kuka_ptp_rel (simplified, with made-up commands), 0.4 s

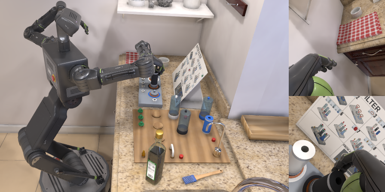R joints 107 30 -102 97 66 -85 91, 559 -137 133, 1 -2 -100, 92 -40 1, 38, tips 15 16 125, 24 70 126, 6 69 126, -10 43 56, -22 41 51. L joints 112 107 -62 131 103 -98 26, 260 404 251, 0 -1 -100, -100 0 0, 96, tips 15 12 123, 21 -106 124, 4 -106 125, -13 -107 122, -28 -104 102. Torso joints 420. Base. Camera -395 -1369 1022, 48 67 -57, 84 -54 7

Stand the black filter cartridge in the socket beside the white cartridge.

R: GRIP(71.0)
R: SET_thumb({thumb_x 0.1, thumb_y -13.2, thumb_z -0.3})
R: SET_index({index_x -0.1, index_y 18.4, index_z -0.3})
R: SET_middle({middle_x 0.0, middle_y 20.2, middle_z -0.2})
R: SET_ring({ring_x 0.3, ring_y -0.9, ring_z 4.3})
R: SET_little({little_x -0.1, little_y -1.3, little_z 4.3})
